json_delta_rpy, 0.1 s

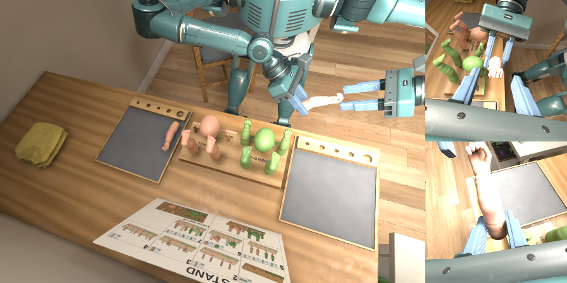R 391 149 220, 20 72 -66, 98 -14 14, 28. L 391 232 289, -2 -86 -50, -99 10 -12, 50. Base. Camera 803 59 755, -39 -21 -90, -32 95 -8

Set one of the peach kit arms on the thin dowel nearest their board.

{"right": {"grip": 0.00}, "left": {"position": {"x": -0.1, "y": -5.8, "z": -2.8}}}
